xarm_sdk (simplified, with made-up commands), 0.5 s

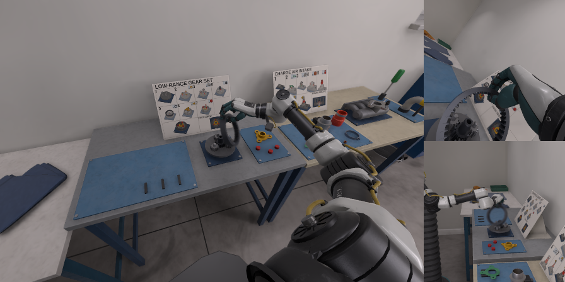R 539 -423 205, 54 46 -70, 53 46 71, 9, tips 15 32 124, 23 56 124, 7 56 124, -10 43 56, -22 42 51. Base. Head -33 43. Camera 67 -54 640, 60 -39 -69, -54 -84 0
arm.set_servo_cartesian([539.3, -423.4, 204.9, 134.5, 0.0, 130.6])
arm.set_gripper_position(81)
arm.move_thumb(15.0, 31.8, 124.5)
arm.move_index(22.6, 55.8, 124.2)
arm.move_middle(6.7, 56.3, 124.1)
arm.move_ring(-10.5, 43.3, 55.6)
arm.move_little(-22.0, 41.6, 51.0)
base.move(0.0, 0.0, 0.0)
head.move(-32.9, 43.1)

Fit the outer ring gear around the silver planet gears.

arm.set_servo_cartesian([537.1, -426.5, 196.2, 135.5, -0.2, 131.3])
arm.set_gripper_position(0)
arm.move_thumb(18.1, 68.9, 106.5)
arm.move_index(21.2, 46.3, 121.0)
arm.move_middle(5.7, 47.8, 120.9)
arm.move_ring(-10.7, 43.0, 55.6)
arm.move_little(-21.5, 41.5, 51.0)
